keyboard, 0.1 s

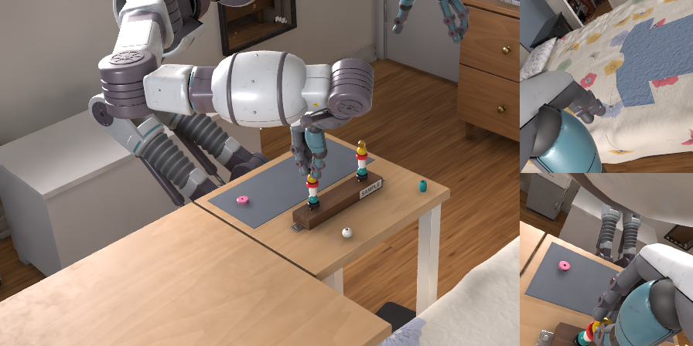R 42 931 1523, 0 100 0, -49 0 87, 5, tips 22 46 153, 34 70 155, 9 73 155. L 329 790 1863, 0 100 0, -88 0 48, 119, tips 22 14 152, 30 -130 154, 6 -130 154. Camera 1058, -4 52 85, 100 7 0

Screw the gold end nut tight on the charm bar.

R> e3 x5
